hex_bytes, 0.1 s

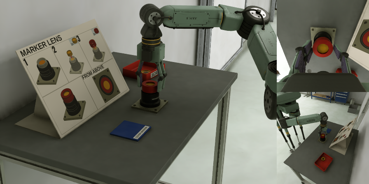R 44 644 1486, 0 100 0, -92 0 40, 66. Camera 727, 0 41 91, 100 0 0

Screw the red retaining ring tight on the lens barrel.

8008007D08008008001D6
